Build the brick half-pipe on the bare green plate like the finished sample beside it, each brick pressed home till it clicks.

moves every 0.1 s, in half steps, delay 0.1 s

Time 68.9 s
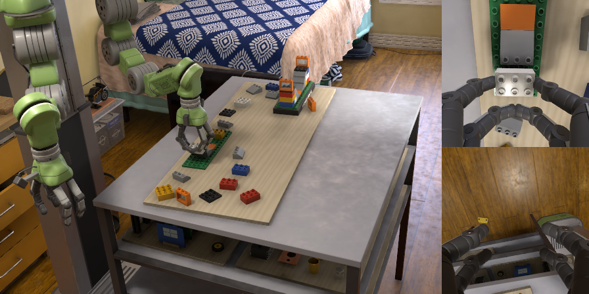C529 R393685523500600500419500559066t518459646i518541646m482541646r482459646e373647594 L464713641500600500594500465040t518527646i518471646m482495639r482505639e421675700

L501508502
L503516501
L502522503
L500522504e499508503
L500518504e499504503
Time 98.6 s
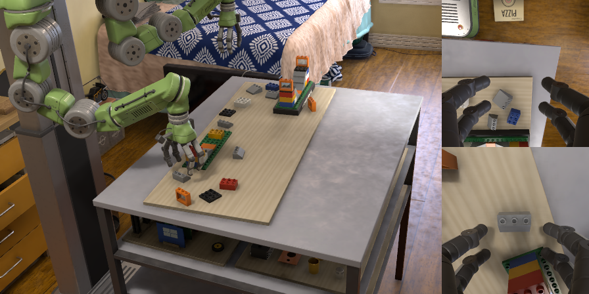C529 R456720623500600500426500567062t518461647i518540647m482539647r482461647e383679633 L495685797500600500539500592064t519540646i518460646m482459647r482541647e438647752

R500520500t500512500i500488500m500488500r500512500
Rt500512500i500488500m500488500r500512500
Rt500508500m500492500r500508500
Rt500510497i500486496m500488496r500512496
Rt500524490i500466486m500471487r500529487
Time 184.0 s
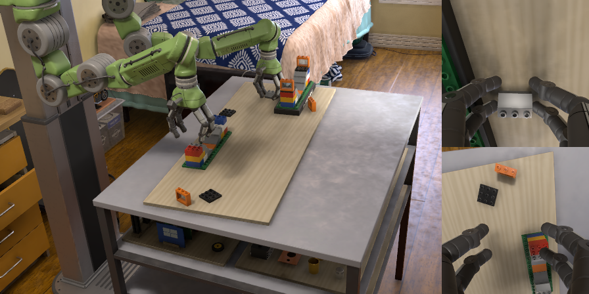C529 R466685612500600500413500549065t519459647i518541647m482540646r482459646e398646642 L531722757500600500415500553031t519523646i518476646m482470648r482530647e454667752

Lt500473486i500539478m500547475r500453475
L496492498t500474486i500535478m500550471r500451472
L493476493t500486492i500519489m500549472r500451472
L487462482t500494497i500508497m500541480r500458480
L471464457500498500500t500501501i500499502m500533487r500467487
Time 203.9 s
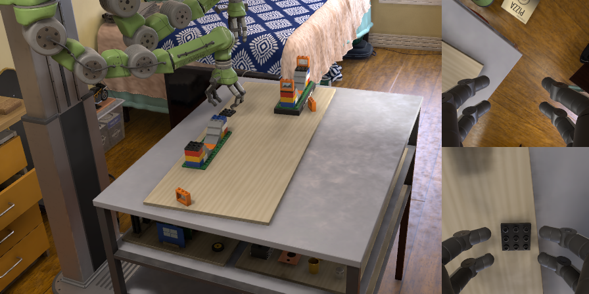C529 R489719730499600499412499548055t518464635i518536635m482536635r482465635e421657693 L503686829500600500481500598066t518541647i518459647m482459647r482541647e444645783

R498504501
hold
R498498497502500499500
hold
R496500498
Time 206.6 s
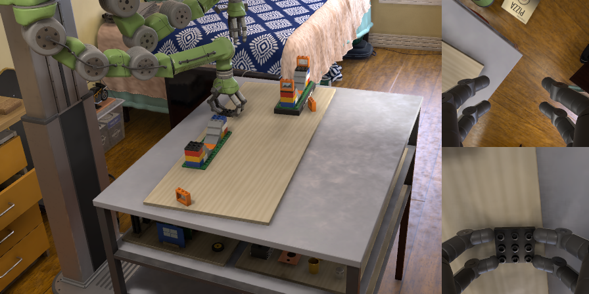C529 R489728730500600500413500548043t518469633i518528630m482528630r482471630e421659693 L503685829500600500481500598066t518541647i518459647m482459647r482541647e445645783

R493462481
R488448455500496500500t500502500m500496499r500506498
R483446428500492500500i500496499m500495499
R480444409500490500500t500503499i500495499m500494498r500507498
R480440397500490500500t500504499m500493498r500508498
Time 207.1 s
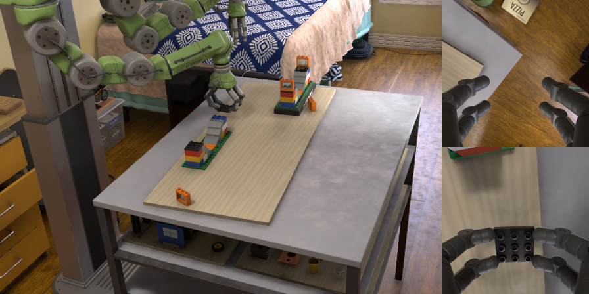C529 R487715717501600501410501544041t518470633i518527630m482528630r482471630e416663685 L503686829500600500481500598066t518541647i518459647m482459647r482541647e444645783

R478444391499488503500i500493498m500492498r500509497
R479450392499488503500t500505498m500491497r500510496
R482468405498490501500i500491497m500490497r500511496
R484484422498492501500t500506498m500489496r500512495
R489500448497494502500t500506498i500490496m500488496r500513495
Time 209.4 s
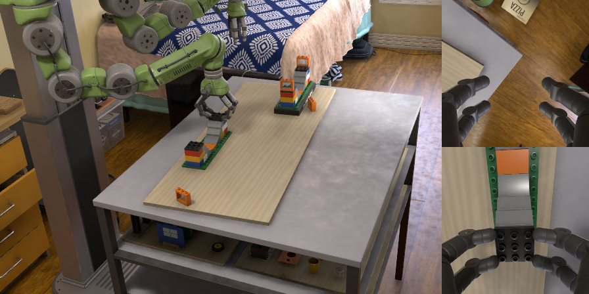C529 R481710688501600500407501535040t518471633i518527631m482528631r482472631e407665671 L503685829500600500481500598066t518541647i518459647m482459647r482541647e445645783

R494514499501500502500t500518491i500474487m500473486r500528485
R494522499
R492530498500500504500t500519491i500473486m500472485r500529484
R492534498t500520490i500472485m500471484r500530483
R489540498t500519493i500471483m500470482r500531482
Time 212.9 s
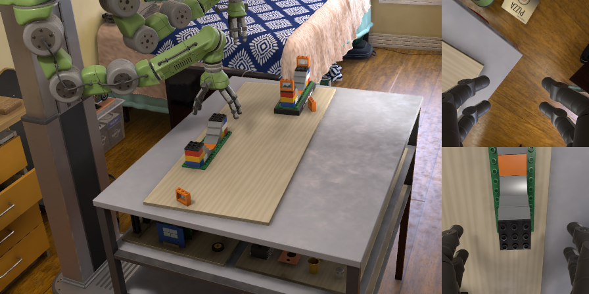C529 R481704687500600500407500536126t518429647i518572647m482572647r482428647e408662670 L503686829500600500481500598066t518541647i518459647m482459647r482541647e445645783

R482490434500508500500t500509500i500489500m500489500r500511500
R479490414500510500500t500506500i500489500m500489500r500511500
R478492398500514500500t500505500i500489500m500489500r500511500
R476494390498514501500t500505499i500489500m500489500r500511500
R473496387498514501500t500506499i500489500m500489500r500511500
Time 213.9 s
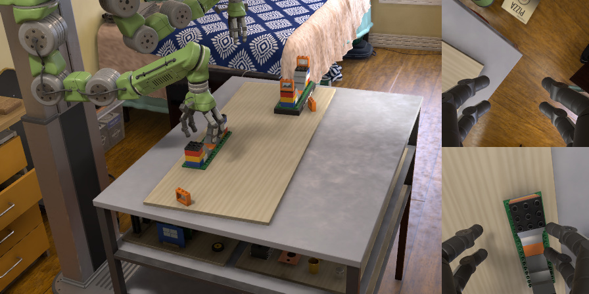C529 R470702636500600501417500556075t518454647i518545647m482545647r482455647e397662650 L503686829500600500481500598066t518541647i518459647m482459647r482541647e445645784

R473508387498514501500t500501500i500499500m500499500r500501500
R474514388498514501500t500502500i500506500m500506500e497496462
R476518387497516499500r500487501
R476522390499516498500t500499500r500493500
R477520403499512498500
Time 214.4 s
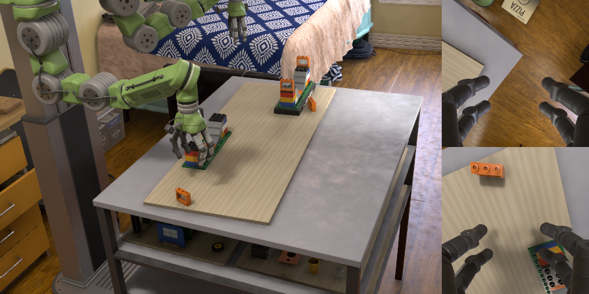C529 R464705606500600501426499567069t518457647i518542647m482542647r482458647e397662638 L503686829500600500481500598066t518541647i518459647m482459647r482541647e445645784

R480518420497510499500
R487520446
R492522469498504501500
R494514487
R495504496499502498500
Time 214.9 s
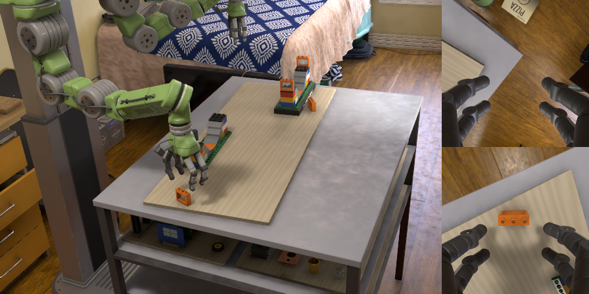C529 R460711590499600501431499572071t518457647i518544646m482544647r482456647e398663632 L503686829500600500481500598066t518541647i518459647m482459647r482541647e445645784

hold
R497498499
R499504498t500503500i500497500m500497500r500503500
R497530499t500508500i500491500m500492500r500508500
R498554501t500512500i500488500m500488500r500512500
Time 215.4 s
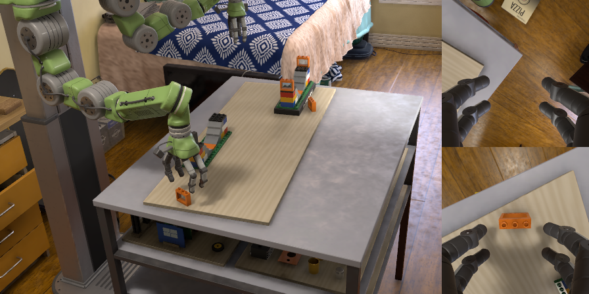C529 R460712590500600500431500572068t518458647i518543646m482543647r482457647e397665633 L503686829500600500481500598066t518541647i518459647m482459647r482541647e445645784

R498548501t500512500i500488500m500488500r500512500
R497528499t500512500i500488500m500488500r500512500
Rt500512500i500488500m500488500r500512500
Rt500506498i500491498m500491498r500509498
Rt500520492i500471489m500475490r500526490
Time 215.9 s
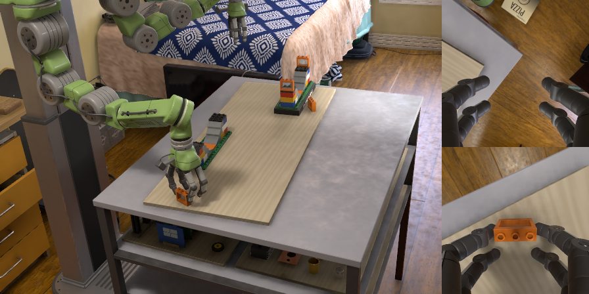C529 R460720590500600500431500572043t518471648i518530647m482525647r482475647e397668633 L503686829500600500481500598066t518541647i518459647m482459647r482541647e445645784

Rt500533484i500454476m500461478r500539478
R497502499t500537482i500452473m500462477r500537477
Rt500540481i500449471m500474484r500525484
Rm500476486r500524486
hold
hold
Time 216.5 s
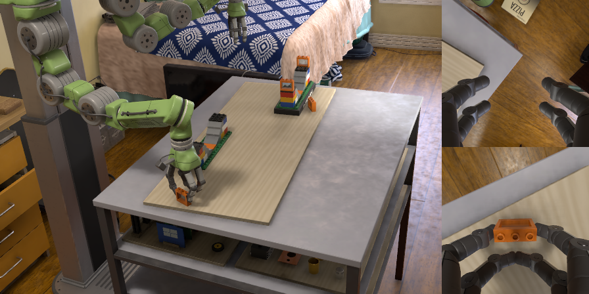C529 R460721590500600500431500572040t518472646i518529646m482505639r482495639e397669633 L503686829500600500481500598066t518541647i518459647m482459647r482541647e445645784

hold
R497480507
R499460517500498500500
R509452544500494500500
R514456571500490500500
R518456593500488500500
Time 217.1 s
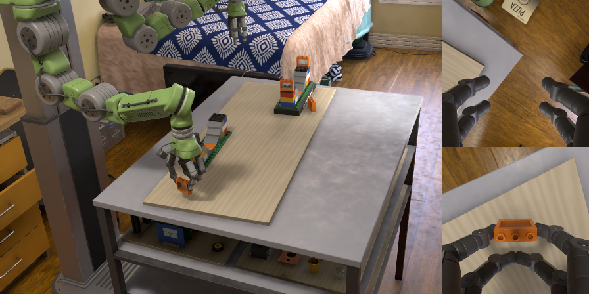C529 R462712599500600500428501569040t518472646i518529646m482505639r482495639e397666637 L503685829500600500481500598066t518541647i518459647m482459647r482541647e445645784

R521454605501488502500
R522454609503486501500
R522456609502486499500
R521460608502486499500
R522468609503486501500
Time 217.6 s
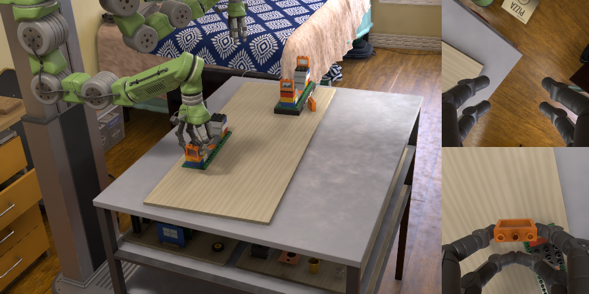C529 R469701628501600499420501560040t518472646i518529646m482505639r482495639e397661648 L503686829500600500481500598066t518541647i518459647m482459647r482541647e445645783

R522480614501486502500e517482539
R524490617500486500500
R524494617502486499500
R522496617502486499500
R522496617502486499500
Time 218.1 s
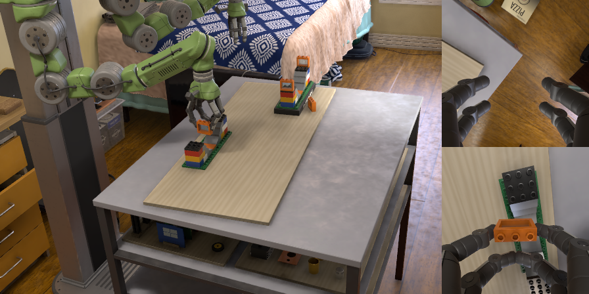C529 R476698659500600499413500549040t518472646i518529646m482505639r482495639e402658660 L503686829500600500481500598066t518541647i518459647m482459647r482541647e445645783

R522496617503486501500
R523496615503484501500
R523496611502486499500
R518498595501488497500
R514500574502490499500
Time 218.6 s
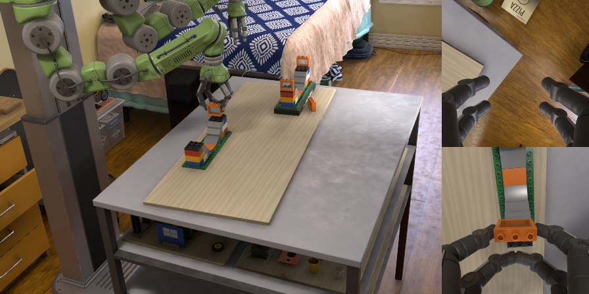C529 R483697689500600499407500537040t518472646i518529646m482505639r482495639e411656672 L503686829500600500481500598066t518541647i518459647m482459647r482541647e444645783

R507506545502494499500
R502512522
hold
R497502499
R496498498502500499500
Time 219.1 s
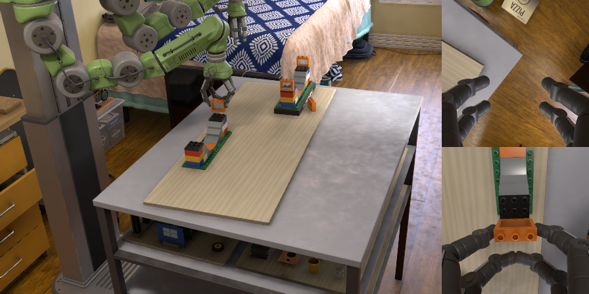C529 R484699696500600500406500535040t518472646i518529646m482505639r482495639e413657675 L503686829500600500481500598066t518541647i518459647m482459647r482541647e444645783

R497498499
hold
R499504498
R499508498
R496510498
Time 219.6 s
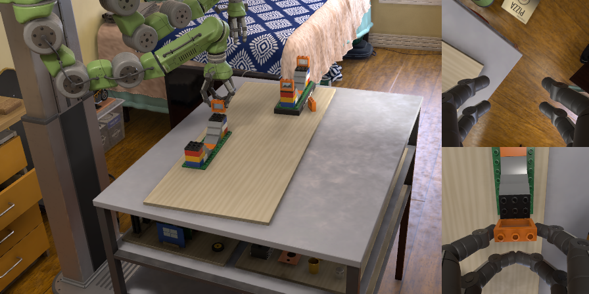C529 R485700696500600500406500535040t518472646i518529646m482505639r482495639e413658675 L503686829500600500481500598066t518541647i518459647m482459647r482541647e444645783

R494510499
R494508499
R496504498
R499502498
R501502497
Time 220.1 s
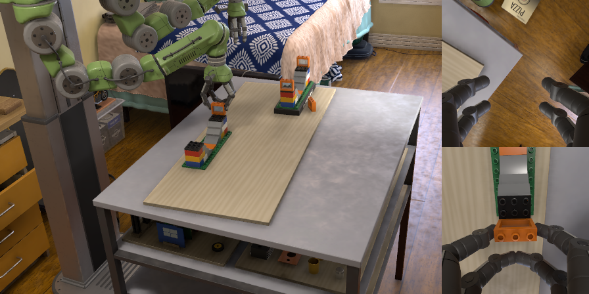C529 R484702696500600500406500535040t518472646i518529646m482505639r482495639e412659675 L503686829500600500481500598066t518541647i518459647m482459647r482541647e444645783

R500502500
R497500502
R496504500
R496506498
R495510496
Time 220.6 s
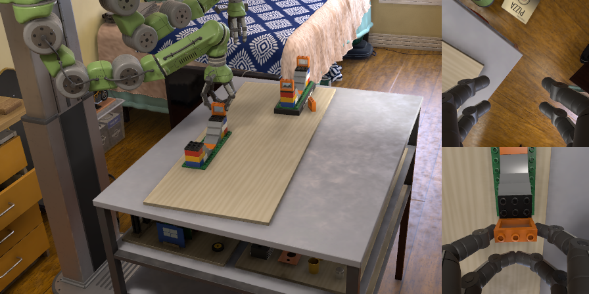C529 R485703696500600500406500535040t518473646i518529646m482505639r482495639e412660675 L503686829500600500481500598066t518541647i518459647m482459647r482541647e444645783

R494512499
R494516499
R493520497501500502500
R492526498502500503500
R492530498
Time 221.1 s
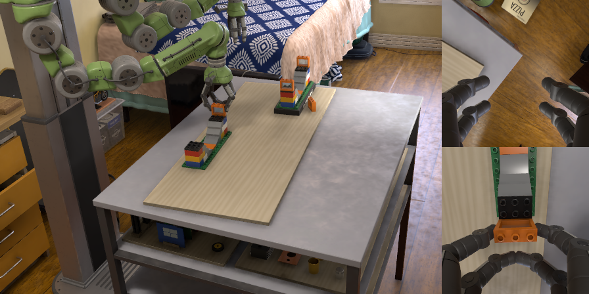C529 R485703696500600500406500535040t518473646i518529646m482505639r482495639e413660675 L503685829500600500481500598066t518541647i518459647m482459647r482541647e445645783

hold
hold
R493520497t500521493i500470490m500487493r500513493 Lt500503500i500497500m500498500r500503500
R494510499501500502500t500500501i500499501m500499500r500501500
R494506499t500499500i500500501m500501500r500499500 Lr500502500
R496500500t500498500i500501500m500501500r500499500 L500496496
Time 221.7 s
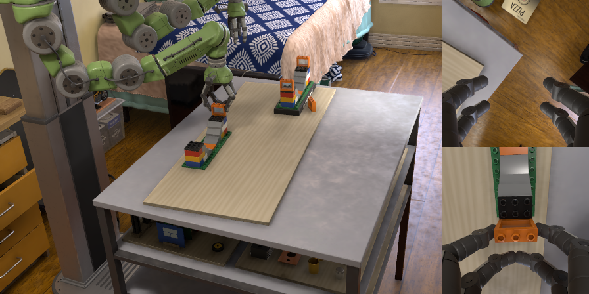C529 R485703696500600500406500535044t518471646i518531646m482506640r482494640e413660675 L503686829500600500481500598070t518543647i518457647m482457647r482543647e445645783

R497498499502500499500i500501500m500501500r500499500 L504496481m500499500
R497494499t500498500i500502500m500502500r500498500 L514498463
R496478498t500491500i500508500m500516503r500484503 L528498442
R497460495t500484500i500514500m500528505r500472505 L536498425
R500450474t500488500i500511500m500528505r500472505 L542496412
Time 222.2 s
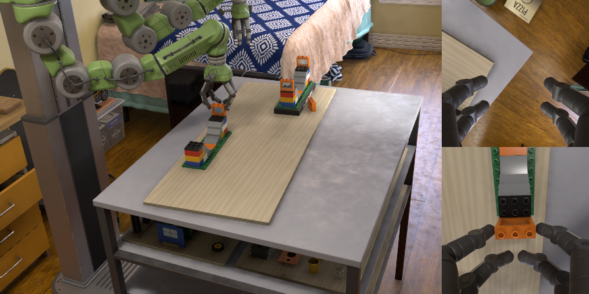C529 R485699696500600500406500535060t518462646i518538646m482519643r482481643e413657675 L509685817500600500481500598071t518544647i518457647m482457647r482543647e446644778

R503448448t500495500i500504500m500520503r500480503 L545498406500500500500
R509454424t500502501i500498501m500511502r500489502 L547498402
R511462408i500497500 L545498403
R510470411i500498500 L542498412e527500468
R507474425 L535498428
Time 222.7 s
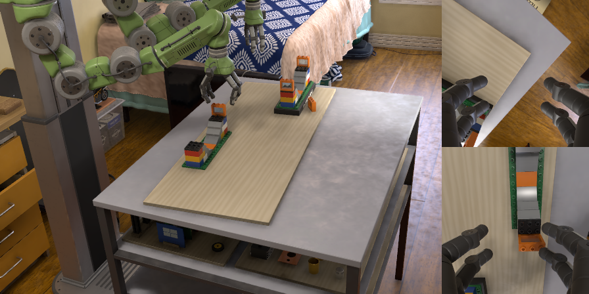C529 R487688676500600501406500535066t518459647i518541647m482540647r482460647e414649667 L522685792499600501481499598071t518544647i518457647m482457646r482543647e451643767

R505480447 L525498449
R502486466 L515498467
R498492482 L504498483
L498498494
hold
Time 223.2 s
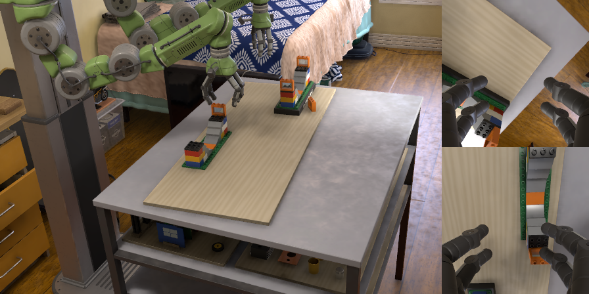C529 R488685668500600500406500535066t518459647i518541647m482540647r482460647e415647663 L526686784500600500481500598071t518544647i518457647m482457646r482543647e454643764

hold
hold
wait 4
B501500500
B502500500
B503500500
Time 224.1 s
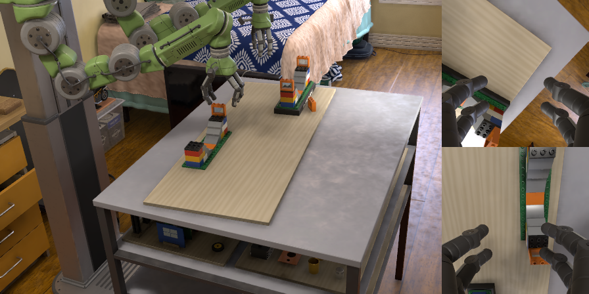C529 R488685668500600500406500535066t518459647i518541647m482540647r482460647e415647663 L526685784500600500481500598071t518544647i518457647m482457646r482543647e454643764

B503500500
B503500500
B503500500
B503500500
B504500500
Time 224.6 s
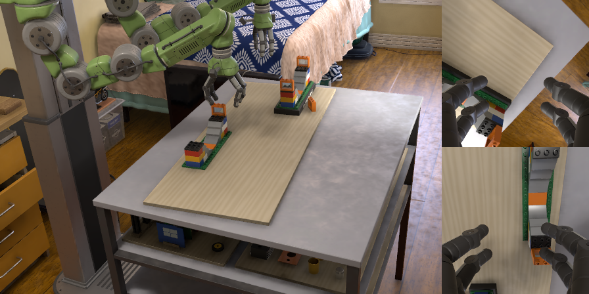C529 R490685667500600500406500535066t518459647i518541647m482540647r482460647e416647662 L528686783500600500481500598071t518544647i518457647m482457646r482543647e456643763

B504500500
B504500500
B505500500
B505500500
B505500500
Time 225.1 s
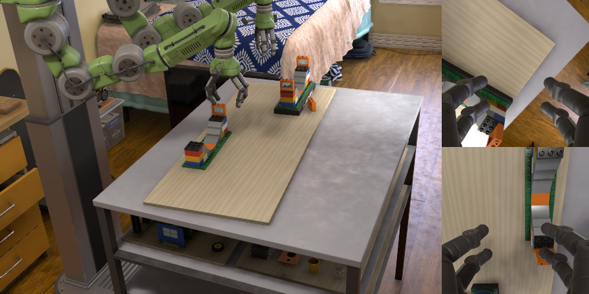C529 R492685666500600500406500535066t518459647i518541647m482540647r482460647e419647661 L530686783500600500481500598071t518544647i518457647m482457646r482543647e458643762

B505500500
B506500500
B505500500
B505500500
B506500500
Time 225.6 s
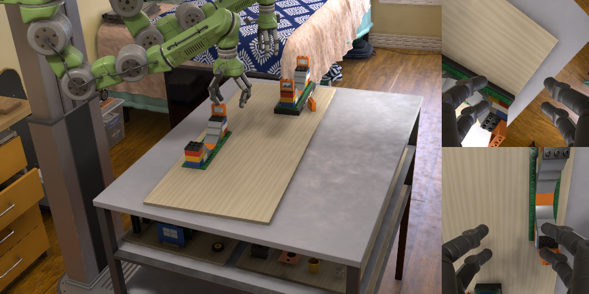C529 R495685665500600500406500535066t518459647i518541647m482540647r482460647e421647660 L532686781500600500481500598071t518544647i518457647m482457646r482543647e460643761

B506500500
B505500500
B505500500
B506500500
B505500500
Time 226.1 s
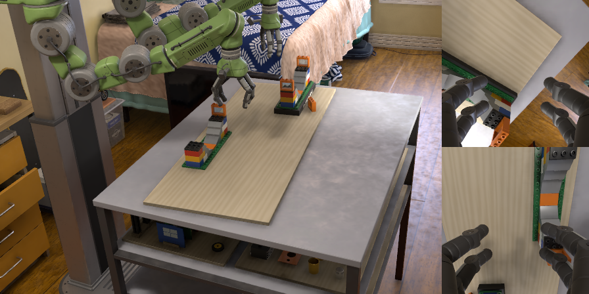C529 R497685664500600500406500535066t518459647i518541647m482540647r482460647e424647659 L535686780500600500481500598071t518544647i518457647m482457646r482543647e463643760

B505500500
B505500500
B505500500
B504499500
B504499500
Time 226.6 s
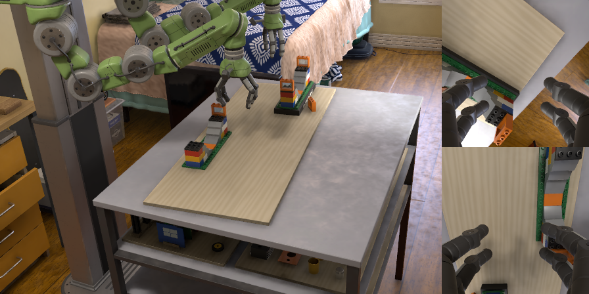C529 R500685663500600500406500535066t518459647i518541647m482540647r482460647e426647658 L537686779500600500481500598071t518544647i518457647m482457646r482543647e465643759

B504500500
B503500500
B503500500
B503500500
B503500500
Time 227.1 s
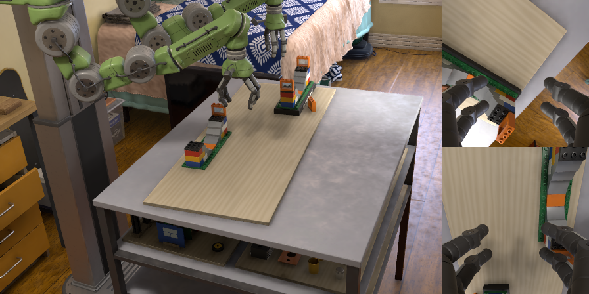C529 R501685662500600500406500535066t518459647i518541647m482540647r482460647e428647657 L539686778500600500481500598071t518544647i518457647m482457646r482543647e467643758

hold
B501500500
hold
B501500500
hold
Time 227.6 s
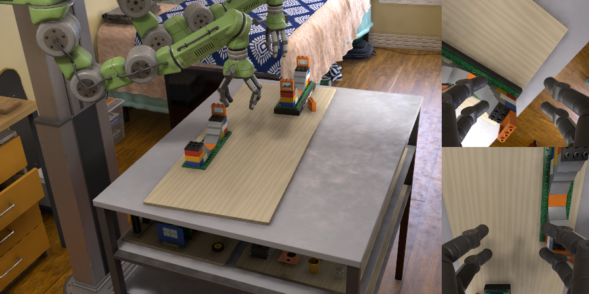C529 R502685661500600500406500535066t518459647i518541647m482540647r482460647e428647656 L539686778500600500481500598071t518544647i518457647m482457646r482543647e467643757

B502500500
B503500500
B505500500
B507500500
B509500500
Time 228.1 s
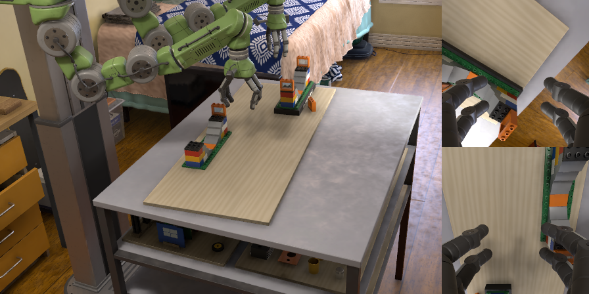C529 R503685661500600500406500535066t518459647i518541647m482540647r482460647e430647656 L541686777500600500481500598071t518544647i518457647m482457646r482543647e469643757

B510500500
B510500500
B510500500
B510500500
B509500500
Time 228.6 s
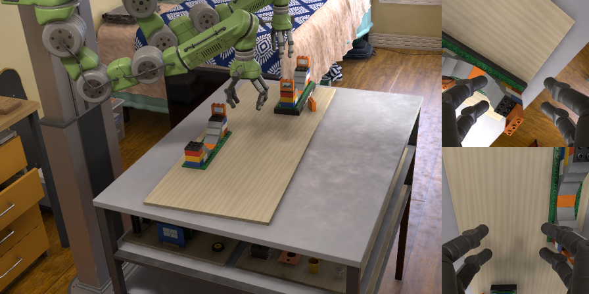C529 R508685658500600500406500535066t518459647i518541647m482540647r482460647e435647653 L546686775500600500481500598071t518544647i518457647m482457646r482543647e474643754

B508500500
B507500500
B505500500
hold
hold
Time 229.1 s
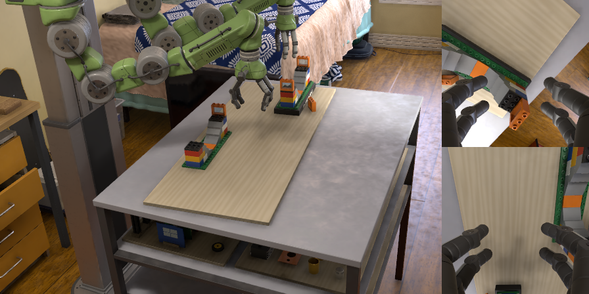C529 R511685657500600500406500535066t518459647i518541647m482540647r482460647e437647652 L549686773500600500481500598071t518544647i518457647m482457646r482543647e477643753

hold
hold
hold
hold
hold
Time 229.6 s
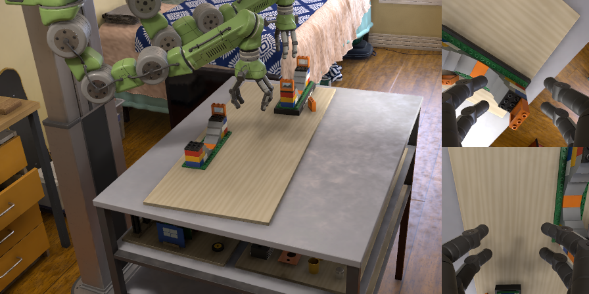C529 R511685657500600500406500535066t518459647i518541647m482540647r482460647e437647652 L548685773500600500481500598071t518544647i518457647m482457646r482543647e477643753

hold
R488498477
R482498452
R475498426
R467500407
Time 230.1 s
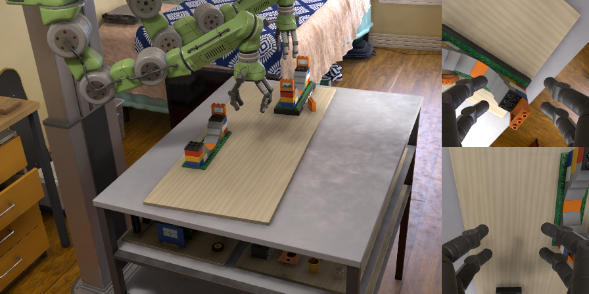C529 R509685651500600500406500535066t518459647i518541647m482540647r482460647e435647648 L549686773500600500481500598071t518544647i518457647m482457646r482543647e477643753

R460500392
R453500385
R448498384
R445498386
R441500388
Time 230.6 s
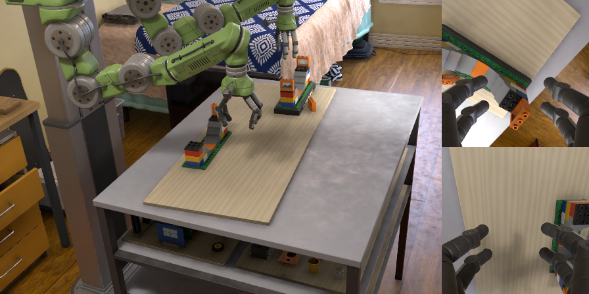C529 R498685621501600501406500535066t518459647i518541647m482540647r482460647e425647637 L549686773500600500481500598071t518544647i518457647m482457646r482543647e477643753

R438500388e468502464
R435500390e470504464
R430500393e470506464
R424500394e471508466 Le502498499
R422498398e471508466 L498500497e500496500
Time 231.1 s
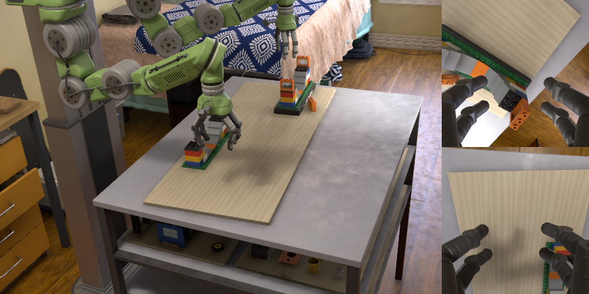C529 R480686592501600501406500535066t518459647i518541647m482540647r482460647e416648627 L549686773500600500481500598071t518544647i518457647m482457646r482543647e477643753

R419498402e473502468 L507508481
R416500404e473504468 L518518460e506502491
R412500406 L528528440
R410500410 L537536424
R408500414 L545544410
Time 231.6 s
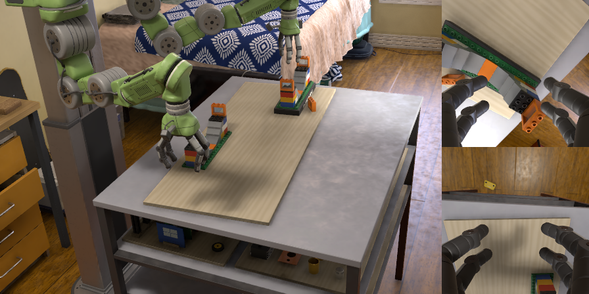C529 R458685567501600501406500535066t518459647i518541647m482540647r482460647e407649618 L553690764499600500481500598071t518544647i518457647m482457646r482543647e480643748

R403500417 L550550402
R400498421 L551552401
R399498426 L551550401
R408498437 L544544413
R422498448 L537538427
